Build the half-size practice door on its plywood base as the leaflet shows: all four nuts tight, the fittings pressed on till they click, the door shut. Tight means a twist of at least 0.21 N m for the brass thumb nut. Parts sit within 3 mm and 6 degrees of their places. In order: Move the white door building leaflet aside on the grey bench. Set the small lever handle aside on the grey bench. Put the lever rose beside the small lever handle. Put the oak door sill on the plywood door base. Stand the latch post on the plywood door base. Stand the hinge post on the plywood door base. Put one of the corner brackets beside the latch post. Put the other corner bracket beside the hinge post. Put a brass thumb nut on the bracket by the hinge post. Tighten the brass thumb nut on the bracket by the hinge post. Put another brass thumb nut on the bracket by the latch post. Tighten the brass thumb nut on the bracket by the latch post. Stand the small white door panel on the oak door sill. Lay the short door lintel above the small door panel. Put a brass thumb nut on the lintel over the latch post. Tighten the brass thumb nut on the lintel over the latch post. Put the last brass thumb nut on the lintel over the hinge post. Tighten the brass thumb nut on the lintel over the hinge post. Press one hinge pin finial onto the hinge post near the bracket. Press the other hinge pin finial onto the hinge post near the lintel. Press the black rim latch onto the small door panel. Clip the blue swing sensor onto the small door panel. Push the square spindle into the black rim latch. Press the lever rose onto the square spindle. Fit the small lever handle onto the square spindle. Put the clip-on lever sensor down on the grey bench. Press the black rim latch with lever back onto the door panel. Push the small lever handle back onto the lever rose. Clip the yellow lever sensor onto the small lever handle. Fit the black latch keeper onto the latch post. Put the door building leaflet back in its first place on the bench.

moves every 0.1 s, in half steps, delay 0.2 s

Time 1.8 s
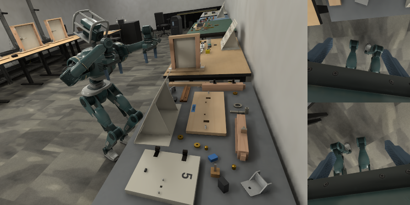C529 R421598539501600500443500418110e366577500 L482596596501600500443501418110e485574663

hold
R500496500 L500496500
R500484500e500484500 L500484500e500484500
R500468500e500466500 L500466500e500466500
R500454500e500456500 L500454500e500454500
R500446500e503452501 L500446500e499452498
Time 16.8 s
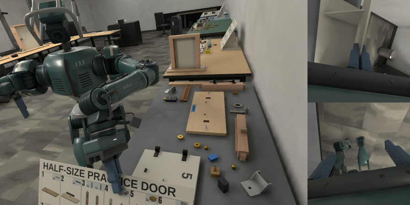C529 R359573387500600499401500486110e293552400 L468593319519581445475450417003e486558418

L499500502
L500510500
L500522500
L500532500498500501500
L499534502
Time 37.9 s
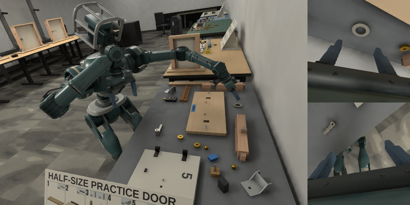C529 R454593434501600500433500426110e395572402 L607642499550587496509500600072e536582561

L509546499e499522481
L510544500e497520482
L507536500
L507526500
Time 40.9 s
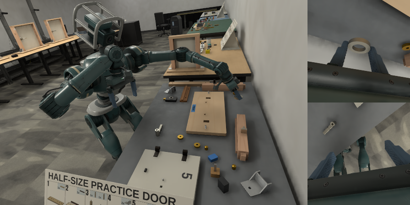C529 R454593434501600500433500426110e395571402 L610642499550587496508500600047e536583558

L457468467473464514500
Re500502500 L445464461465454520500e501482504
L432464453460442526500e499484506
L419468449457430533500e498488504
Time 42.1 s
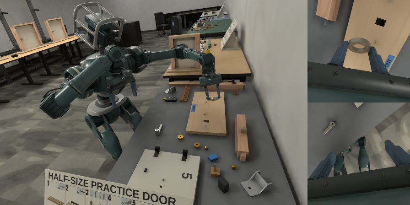C529 R454593434501600500433500426110e395572402 L563628475509597476401512510047e536579560

L376516498513406559500e501512502
L376518505521406556500
L378522511530408555500
L380528517536410553500
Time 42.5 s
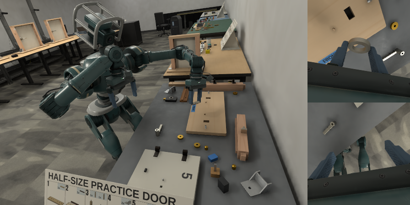C529 R454593434501600500433500426110e395572402 L537630473485596477422474443047e536580560

L387538524542414548500
L395546529546420543500e499518498
L417554525540438535500e499518498
L441556518530456525500
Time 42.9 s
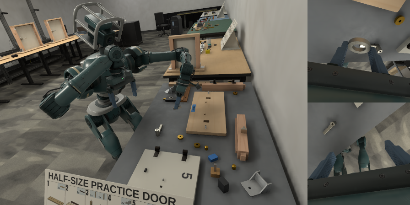C529 R454593434501600500433500426110e395572402 L511635476463592483487477404047e536585560

L470552509517476513500
L490538503
L498522501
hold
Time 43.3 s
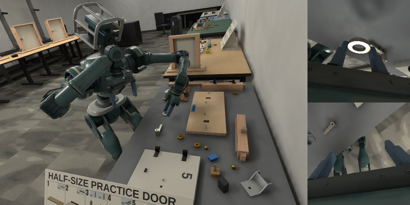C529 R454593434501600500433500426110e395572402 L498647480451587488523500403047e536589560

hold
hold
L503512500
L503526500
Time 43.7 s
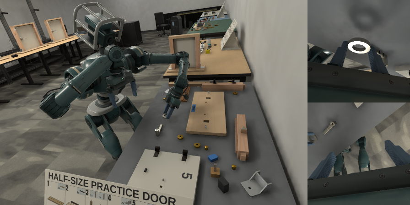C529 R454593434501600500433500426110e395572402 L498650480452587488523500403047e536590559

L500530500
L500526500
L501522502
L501518502
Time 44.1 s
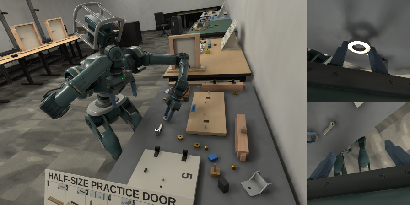C529 R454593434501600500433500426110e395572402 L498655480451587488523500403047e535592559

L500510500
hold
hold
L500500500500500500516
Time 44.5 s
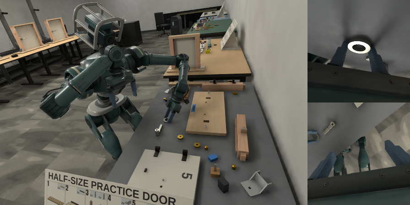C529 R454593434501600500433500426110e395572402 L498658480452587488523500403047e535594559

hold
hold
hold
hold
hold
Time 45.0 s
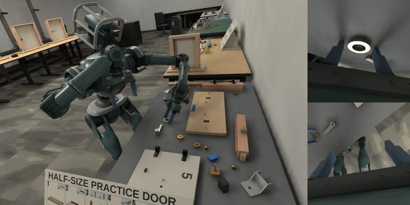C529 R454593434501600500433500426110e395572402 L498658480452587488523500403063e535594559

L504484502
L510466503
L513446505
L519432509497504500500
L520428520490518497500
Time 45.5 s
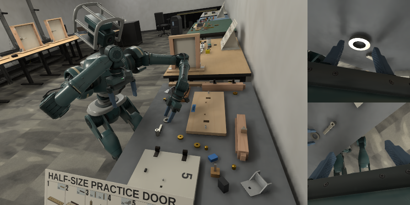C529 R454593434501600500433500426110e395572402 L499654481452587488523500403063e535593560

L521434532479532495500e502468540
L523444545473544493500e498478553
L528452556469552491504e494488561
L536464570467560484500e490488571
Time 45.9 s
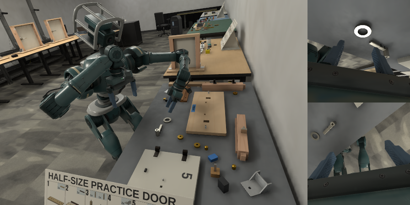C529 R454593434501600500433500426110e395572402 L503640485452587487511492401063e536586566

L542474583465566478507
L546486592470568475500
L550496597477568472500
L551506599485566469500
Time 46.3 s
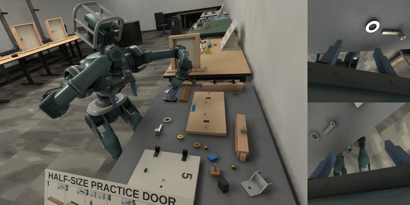C529 R454593434501600500433500426110e395571402 L510631500456589486467469411074e534584582

L551512601492566469500
L549514603499568471500
L549518603505570472500
L549522603512572472500
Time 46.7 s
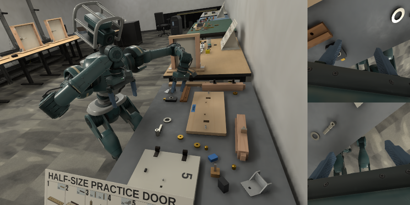C529 R454593434501600500433500426110e395571402 L521632521471595493423472443074e527582599

L548526601517574473500
L541530591521570478500
L535530576523562484500
L527522555521546488500
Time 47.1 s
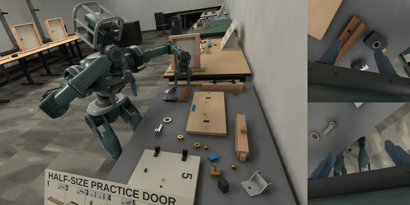C529 R454593434501600500433500426110e395571402 L531636543491599510401492490074e520581611

L517516534514532492500
L508508519508516497500
hold
hold
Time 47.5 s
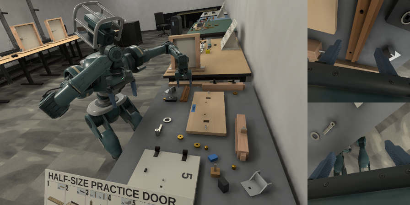C529 R454593434501600500433500426110e395571402 L537641556506597524403500526074e516581615

hold
hold
L500514503
L501528504
L501540509499500498500
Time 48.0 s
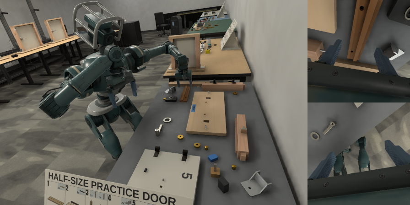C529 R454593434501600500433500426110e395571402 L537641557507597525404500528074e516581615

L500548510
L501548509
L502544506
L501536504
